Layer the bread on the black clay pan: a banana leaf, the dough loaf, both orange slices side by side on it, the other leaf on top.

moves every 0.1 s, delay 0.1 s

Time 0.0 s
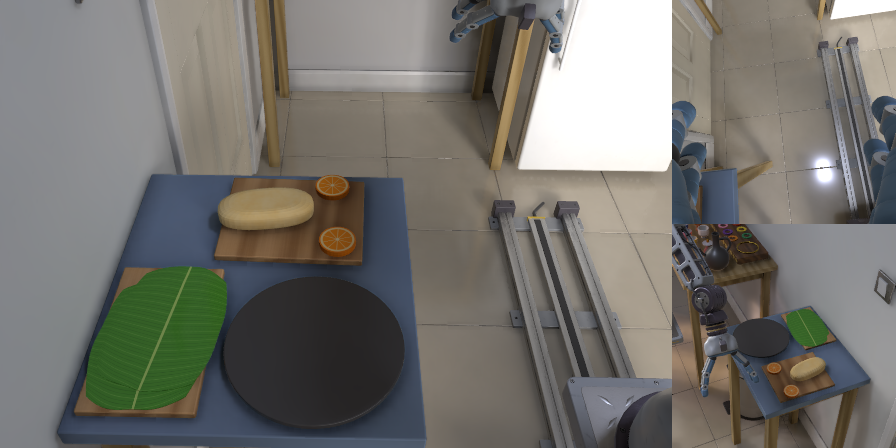C543 R563612471504579561599505487126t518426647i518574647m482574647r482426647e580512355

hold
B500498503
B500491512
B500482525
B500473537
B499465548
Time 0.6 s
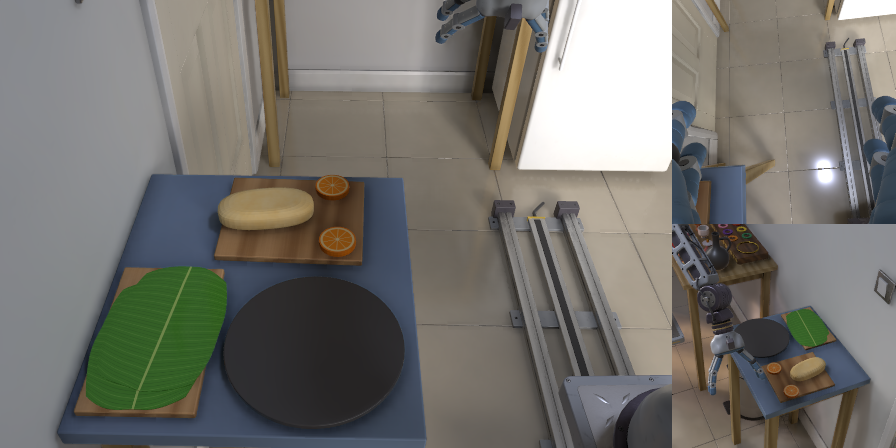C543 R556612471500579561600505493126t518426647i518574647m482574647r482426647e579512356

B497457557
B494451565
B492447571
B489444574
B485444576
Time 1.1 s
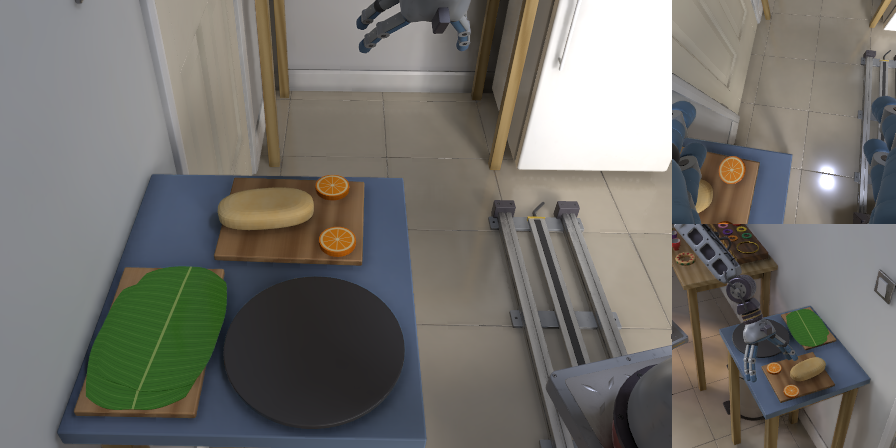C543 R524612467486579559599505516126t518426647i518574647m482574647r482426647e574512361

B482445576
B479448574
B477452569
B478458563
B480465555
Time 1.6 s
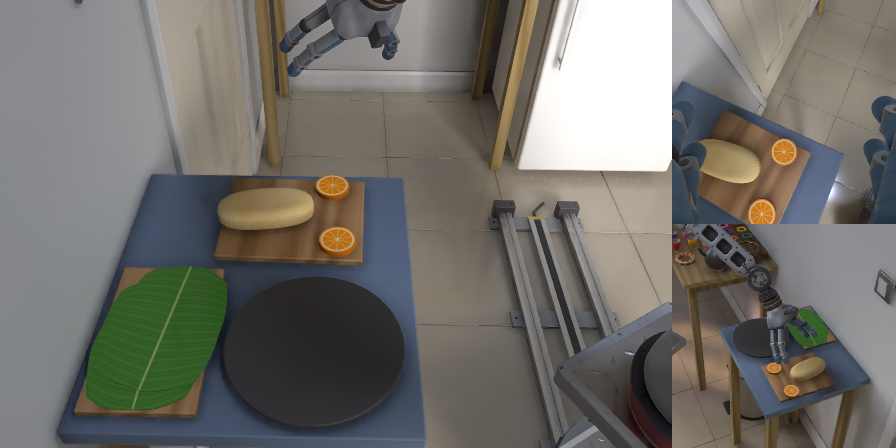C543 R500612457472579554591505541126t518426647i518574647m482574647r482426647e575512366

B482473545
B485481534
B490488522
B496494510
hold
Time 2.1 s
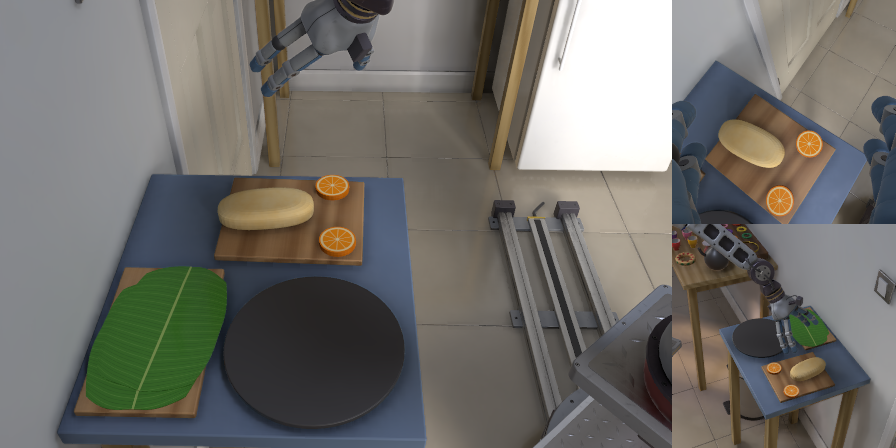C543 R490612446463579549584505555126t518426647i518574647m482574647r482426647e578512369

hold
hold
hold
hold
R500503500
R499508499e498508499
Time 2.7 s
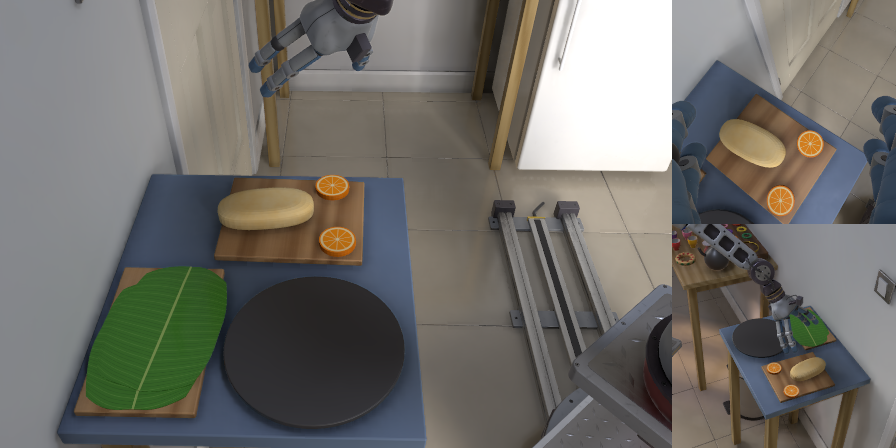C543 R490612446463579549584505555126t518426647i518574647m482574647r482426647e578512369

R499515499e498516497
R499520499e497520496
R500524500e496521498
R500526500e495521499
R500522501e497520498
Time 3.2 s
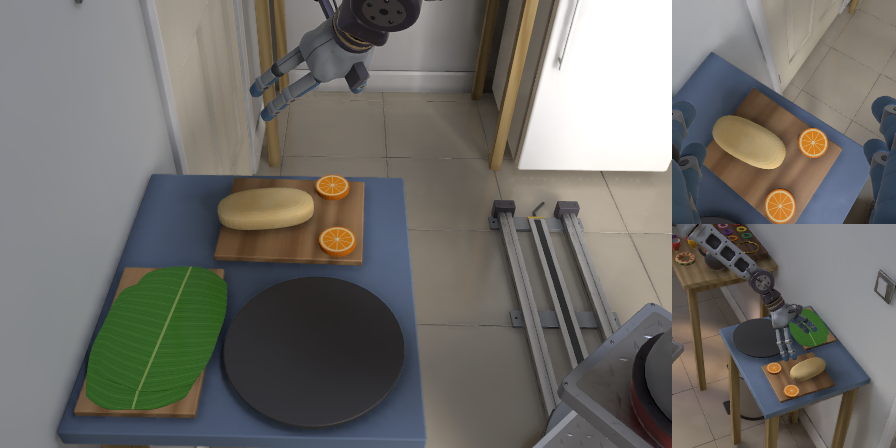C543 R490623446463579548583505555126t518426647i518574647m482574647r482426647e577520368

R501520501e498520498
R500520500e498520498
R500519500e499520498
R500520500e499520498
R501520500e499520498
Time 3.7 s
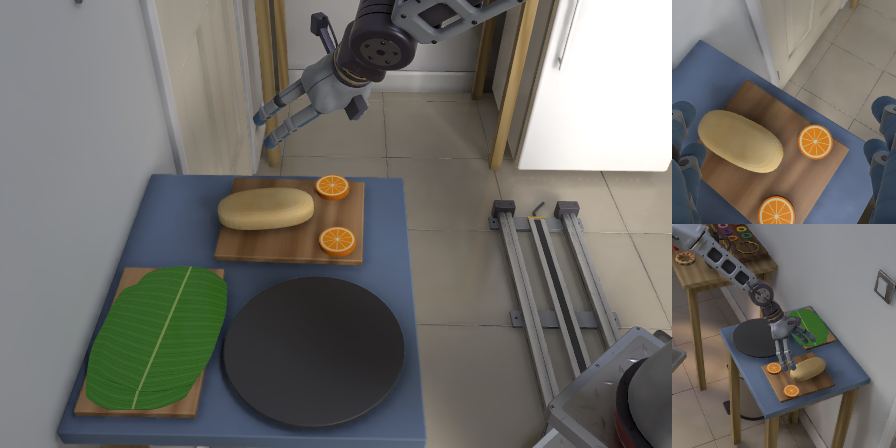C543 R490634446463579549583505555126t518426647i518574647m482574647r482426647e575532367

R501520500e499520499
R501519501e499520499
R500520501e499520499
R500519500e500520499
R500515500e502519497
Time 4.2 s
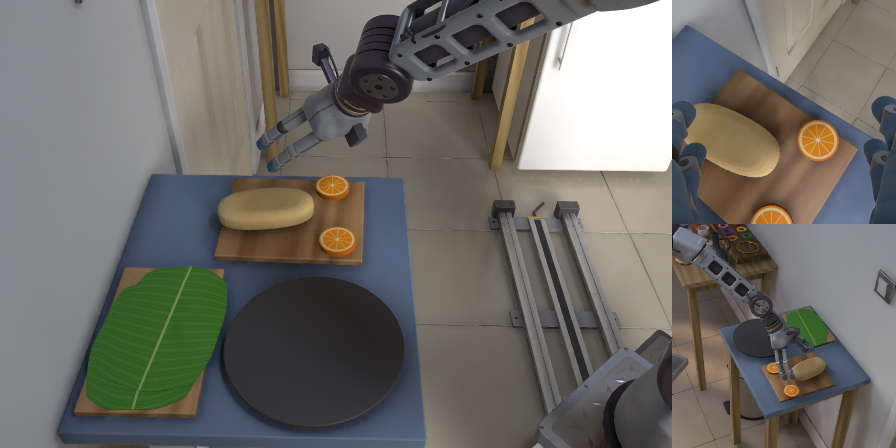C543 R490645446463579548583505555126t518426647i518574647m482574647r482426647e575543367

R501508500e502513498
hold
hold
hold
hold
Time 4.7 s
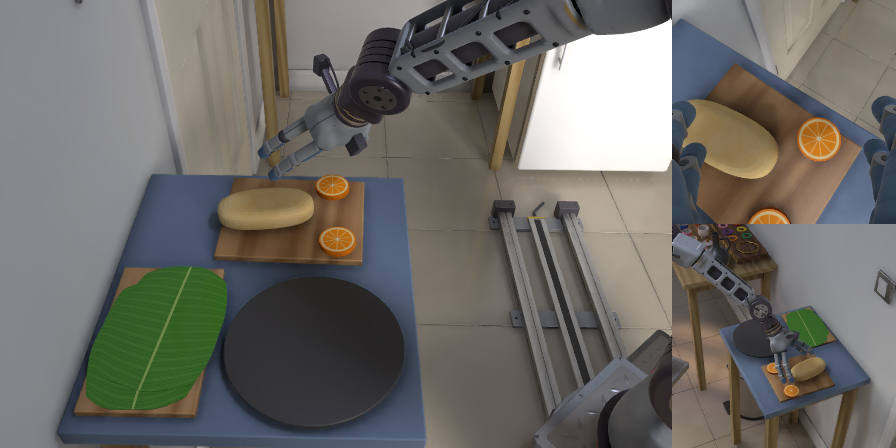C543 R490648446463579548583505555126t518426647i518574647m482574647r482426647e576548366

hold
R500498501497497502500t500503500i500497500m500497500r500503500
R501494501494494504500t500506500i500494500m500494500r500506500
R500490501496492503500t500509500i500491500m500491500r500509500
R498489498500492500500t500510500i500490500m500490500r500510500
R496492495502492498500t500509500i500490500m500490500r500510500
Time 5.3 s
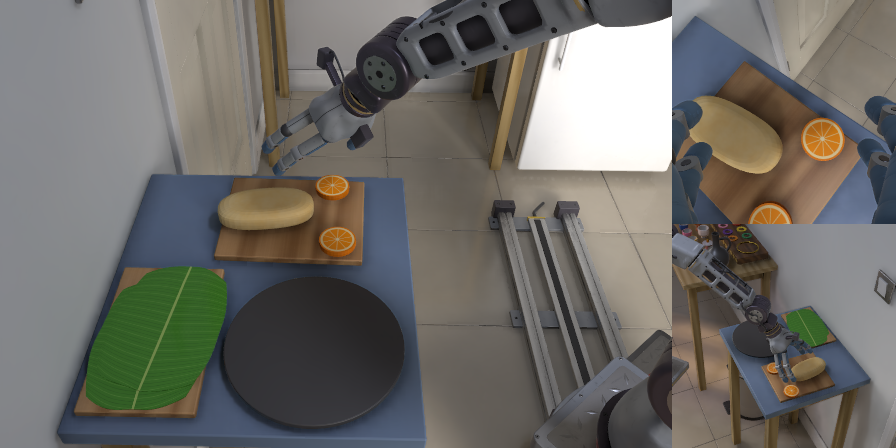C543 R490646446457581541579511561118t518433647i518567647m482567647r482433647e578547366

R493495491502492497500t500507500i500490500m500490500r500510500
R491499488502492497500t500505500i500489500m500489500r500511500
R489501485503492498500t500505500i500489500m500489500r500511500
R488503483503492499500t500506500i500489500m500489500r500511500
R486505481502492499500t500507500i500489500m500489500r500511500
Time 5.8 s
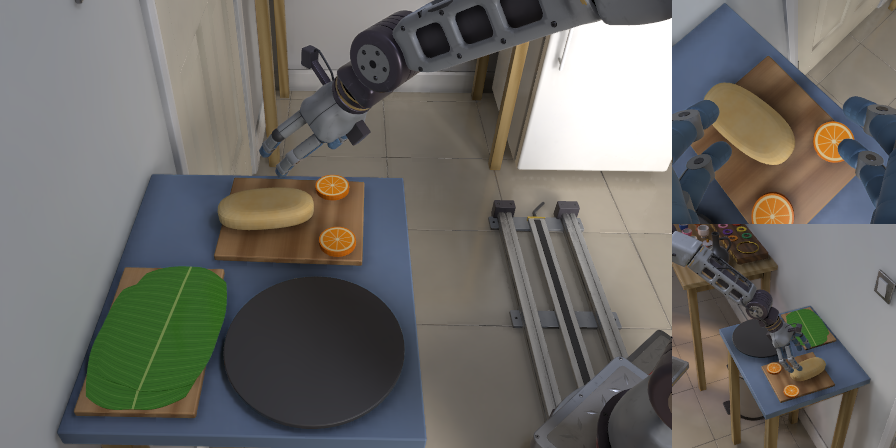C543 R486643441455581538569505572090t518445647i518551647m482551647r482449647e578547364

R485507479501492498500t500508500i500489500m500489500r500511500
R484507478501492498500t500509500i500495500m500495500r500504500
R483507477502491499500t500509500i500495500m500495500r500505500
R483508477502491499500t500509500i500496500m500496500r500504500
R483508477502492499500t500504500
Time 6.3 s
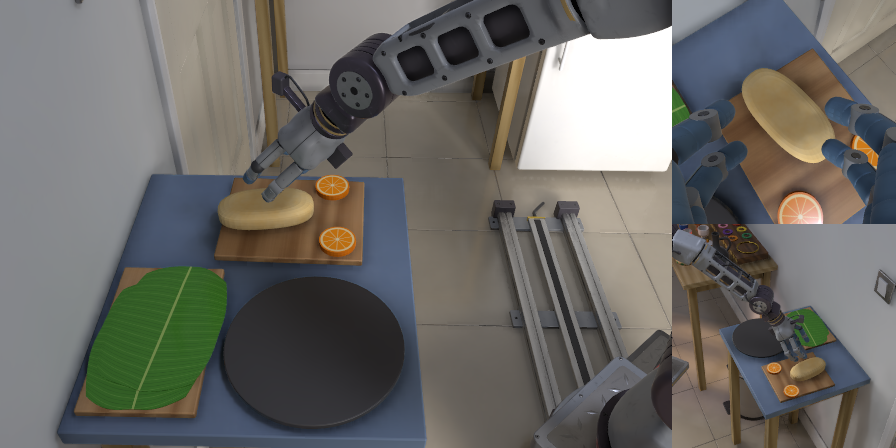C543 R478646430452581534559501581067t518456647i518539647m482539647r482461647e575547363

R483508477502492499500t500505500
R484508477502491499500t500506499i500491498m500491498r500509498
R484509477501491500500t500501500i500500499m500500499r500501500
R484509478501492500500t500500499i500502500m500502500
R485508479502492499500t500499500
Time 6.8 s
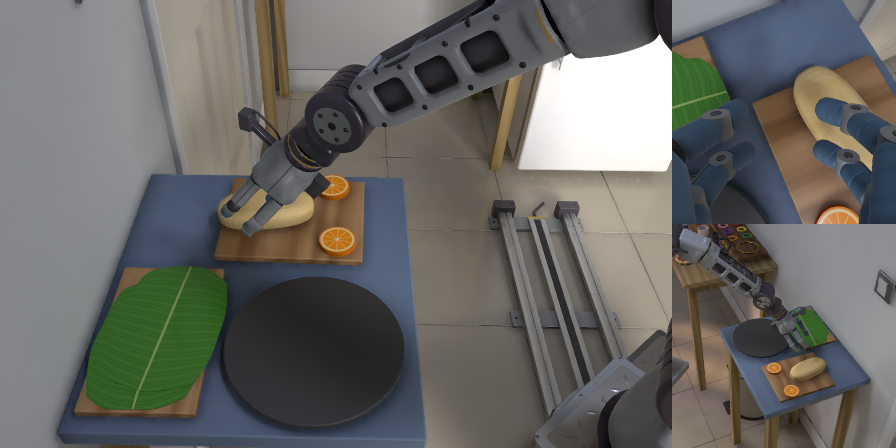C543 R468651416448581528543496590049t518466647i518531646m482531646r482469646e570549362

R486508481503492499500r500498500
R487508483503492499500
R490507486502492499500
R492507488501491498500
R494508493498492497500
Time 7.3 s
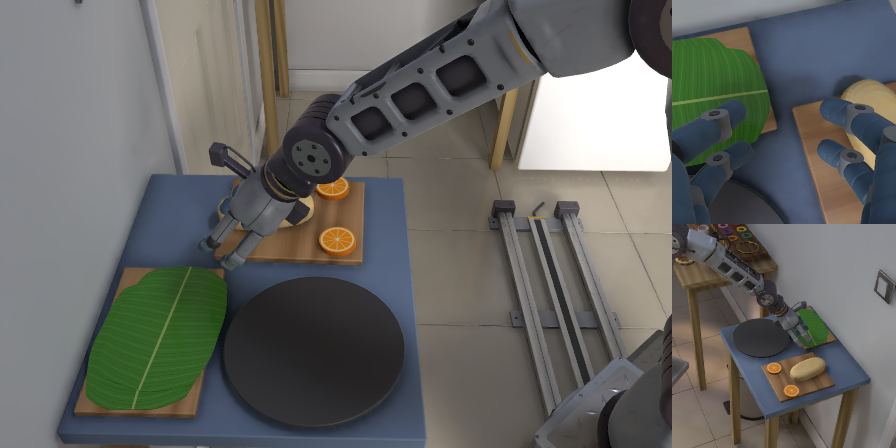C543 R461655407446581524529491595054t518465647i518535647m482535647r482465647e565550361

R497508498493492496500
R498506500491492497500
R498503500494495499500
hold
hold
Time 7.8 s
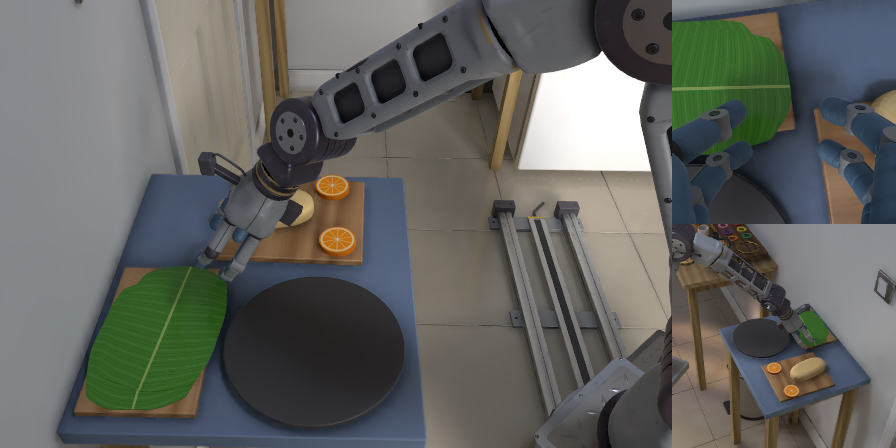C543 R459659404448585509516499599054t518465647i518535647m482535647r482465647e561552364

R489503501498500498500i500499500m500499500r500501500
R477506503495499496500t500504500i500496500m500496500r500504500
R469509504493499495500t500505500i500495500m500495500r500505500
R466509505492500494500t500505500i500495500m500495500r500505500
R470513504492499494500t500505500i500495500m500495500r500505500
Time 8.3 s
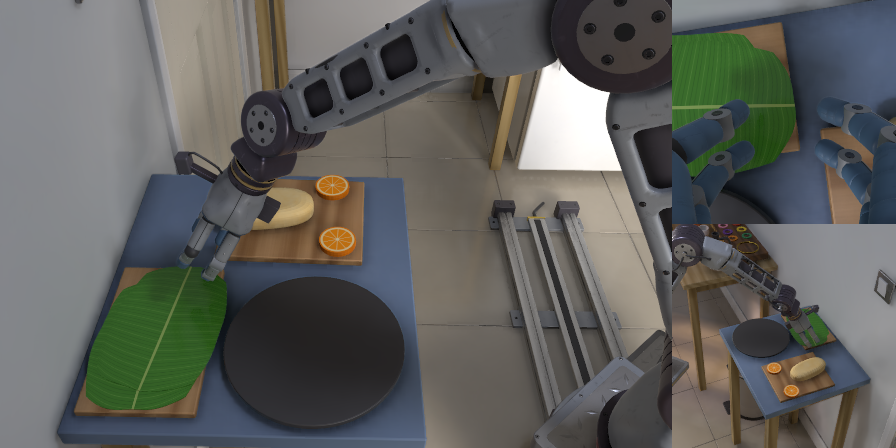C543 R453661405451587504514504599050t518467647i518533647m482533647r482467647e553557368

R477515504492499494500t500502499i500497499m500497499r500503499
R487515503493500495500t500506499i500492498m500492498r500509498
R495513501495500496500t500500501i500499500m500499500r500501500
R499507500497499498500t500503500i500496500m500496500r500504500
Rt500499500i500502501m500502501r500498501
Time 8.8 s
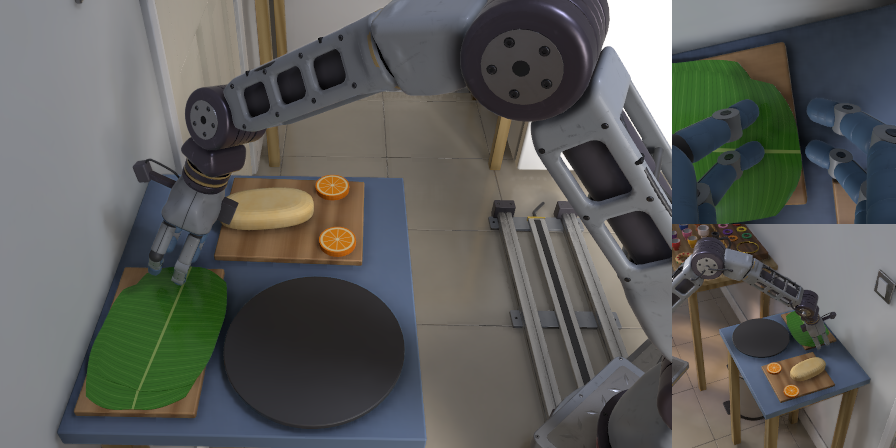C543 R441668407461592491515516598035t518474646i518525645m482525645r482476646e540568375

hold
Rr500498500
Rr500498500
R499502501500501500500
R499504501
R500500500
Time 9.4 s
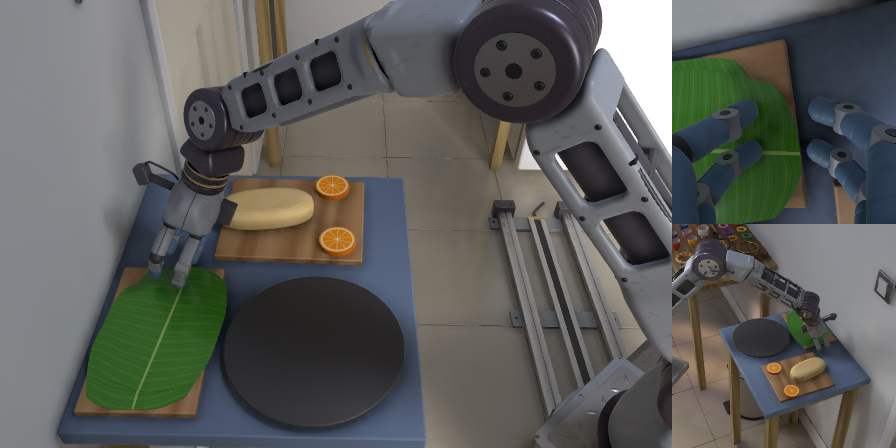C543 R441670407462592489515518597037t518473646i518526646m482526646r482474646e539569376

hold
Rr500501500
Rr500501500
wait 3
R501502500
R502503500499500501500r500501501
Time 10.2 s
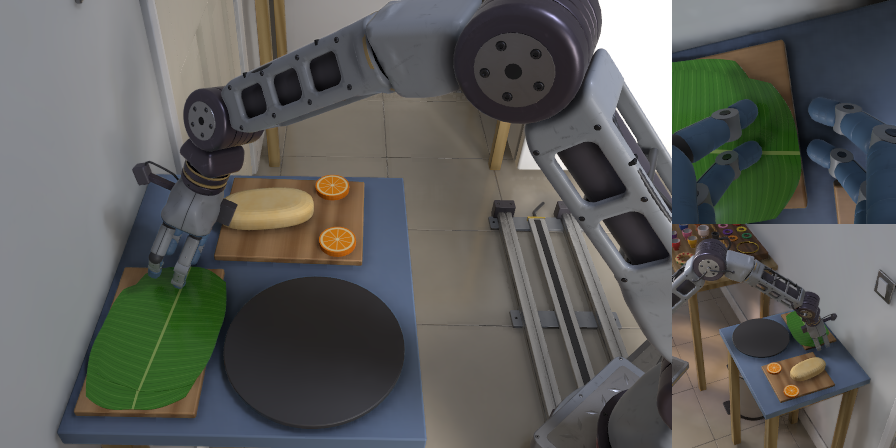C543 R441670407462592489515518597037t518473646i518526646m482526646r482474646e539569376

R502503500
hold
hold
R501505501494499500500
R502507502489499501500t500501500i500499500m500499500r500503500
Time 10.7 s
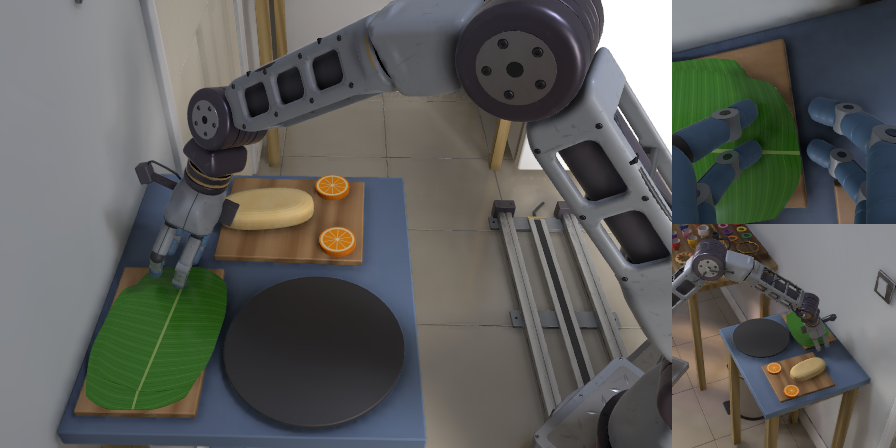C543 R441670407461591488515519597037t518473646i518526646m482526646r482474647e540568376

R501506502492500501500t500500501
Rt500504500i500493499m500495500r500508498
Rt500508498i500488497m500490498r500513496
R501504501t500507498i500490498m500492499r500512497
R501503504t500507498i500490497m500490497r500515496
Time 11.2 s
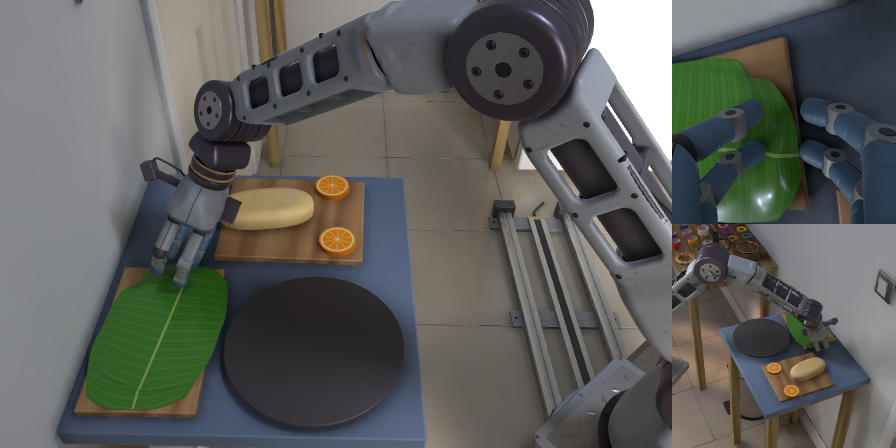C543 R441670407460589478514529595027t518478646i518520645m482520645r482476646e539571380

R501502504502500500500t500503500i500497500m500494499r500511498
R501501502507500499500t500504499i500495499m500492498r500514497
R500501500512500498500t500502500i500499500m500496499r500510498
R500501499513500498500i500499500m500498500
R500501498513500498500t500501500i500499500m500498500r500507499
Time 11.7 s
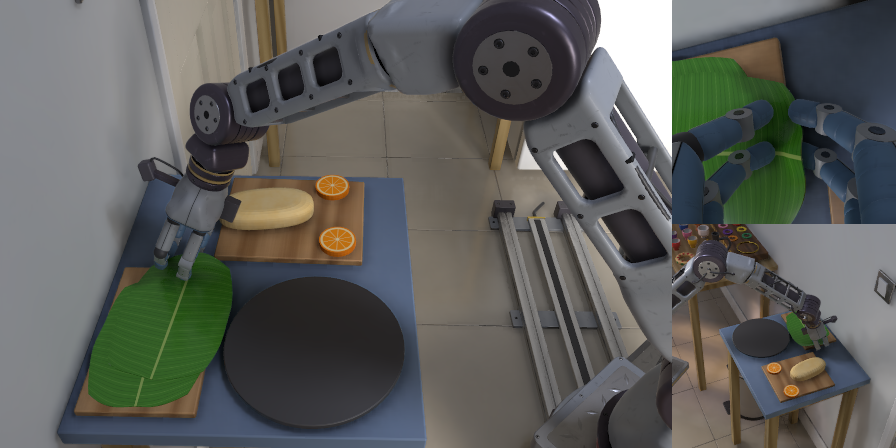C543 R442670408462592488515519597010t518485644i518511643m482512643r482485644e540569377

R500501499513500498500t500502500i500497500m500497500r500508499
R500501498513500498500i500498500
R500501498513500499500t500504499i500495498m500495498r500508498
R499501497512500499500t500505499i500494498m500494498r500508498
R500501497511500498500m500494498
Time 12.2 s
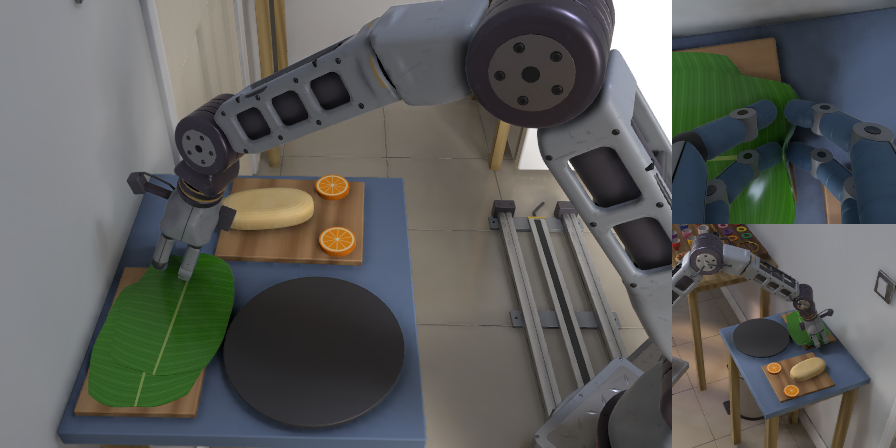C543 R442669408465593510515495599003t518489644i518507643m482509643r482492643e540566370

R500500498509500498500t500500501i500500501m500497500r500503500
R499501498506500499500t500502500i500498500m500493498r500506498
R500501498t500503499i500496499m500492497r500507498
Rt500497502i500505504m500505502r500493503
R500500499t500500503i500503504r500493503
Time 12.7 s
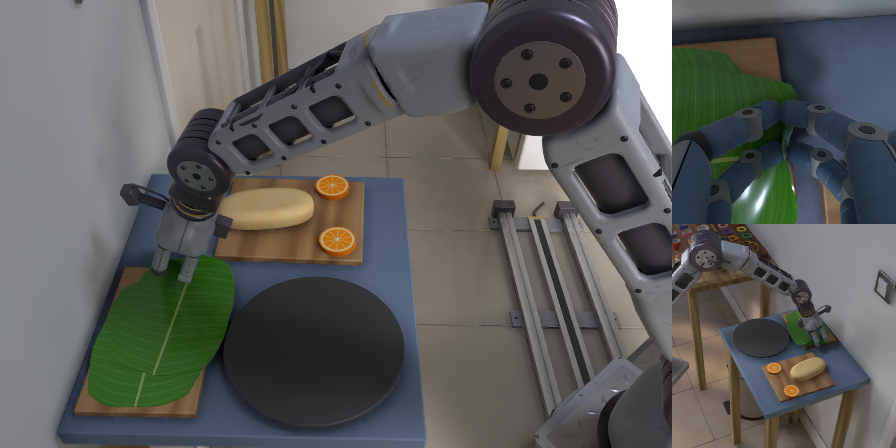C543 R441669407467592520515484598000t518491644i518505643m482509644r482493644e540565367

R500499499i500501503m500504502
R500498500t500504501i500497501m500502501
R500498500t500505500i500495500
R500498500t500506500i500495500m500501500
Rt500506500i500494500
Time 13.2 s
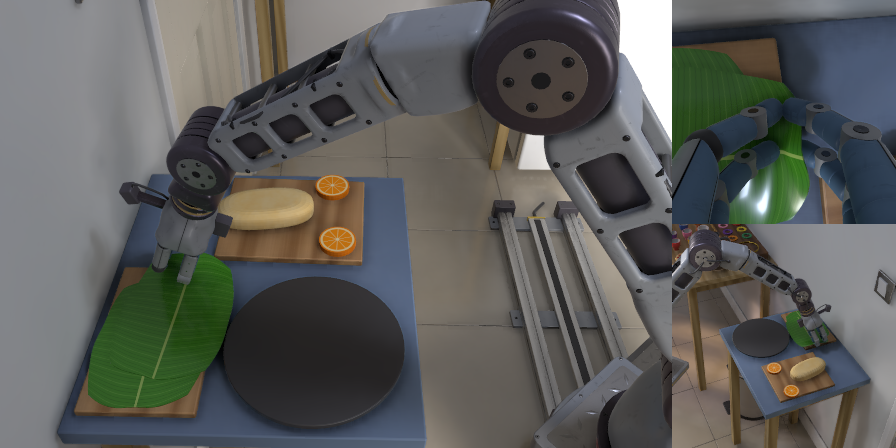C543 R441668407467592520515484598000t518493647i518506647m482514646r482488646e540565366

Rt500503499i500497499m500499500r500501500
Rt500507496i500490495m500493498r500507498
Rt500511495i500485493m500487496r500512496
Rt500513494i500482491m500486495r500513495
Rt500512494
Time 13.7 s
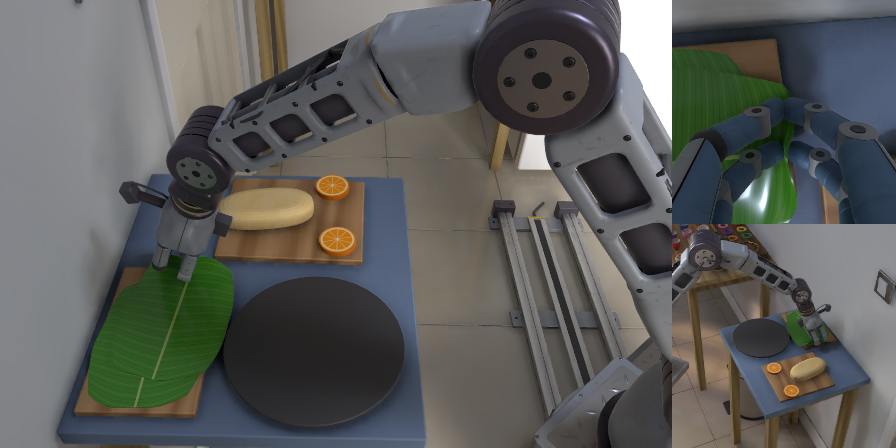C543 R441668407467592520515484598000t518495647i518506648m482508645r482493645e540565366

R500499500m500491496
hold
R500499500
R500499500499500500500
hold
hold
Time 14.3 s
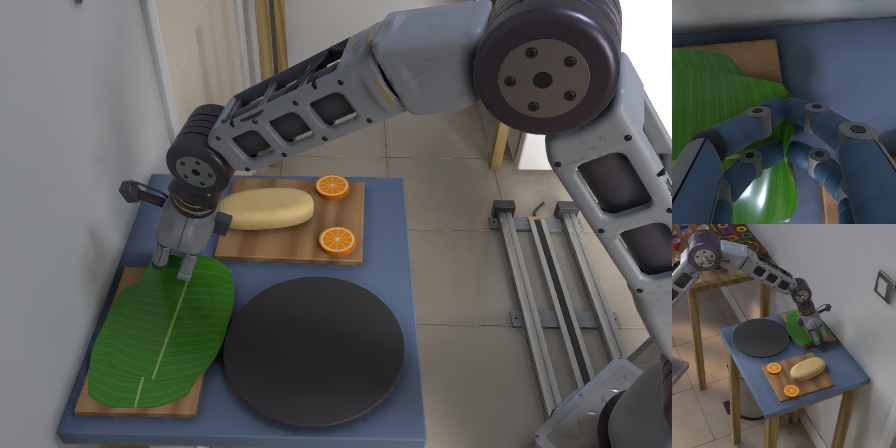C543 R441667407467592520515485598000t518495647i518506648m482508645r482492645e541565366

R499494498t500511495i500484492m500492496r500508496
R499486496500501501500t500510495i500485493m500493497r500507497
R500476493498502502500t500509496i500486494m500495498r500506498
R501469489496504503500t500508496i500487494r500505498
R502462482495505504500m500496498r500504498
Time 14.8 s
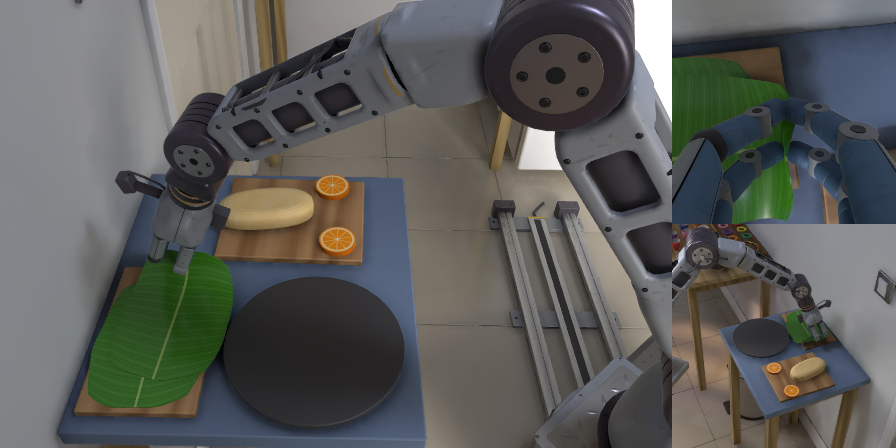C543 R441661405466592519517486598000t518495647i518506648m482508645r482492645e543563365

R505457476495505505500t500508497i500488495m500496499
R506454472495505505500t500508497r500504499
R507455469494505504500i500489495m500497499
R508457467494505504500r500504499
R509457467494506504500
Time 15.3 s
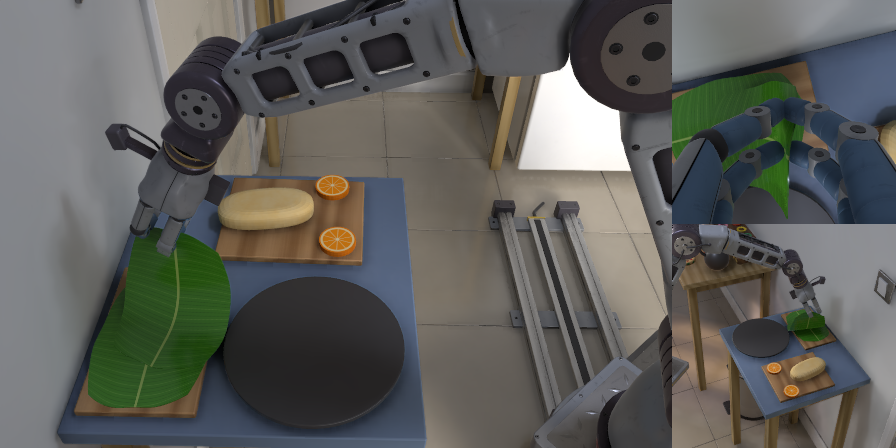C543 R443641393460590515526496597000t518495648i518506648m482508645r482492645e556554358

R512460464494506504500
R516465462494505504500
R522473459493505504500
R527482457493505504500
R531492457494505504500
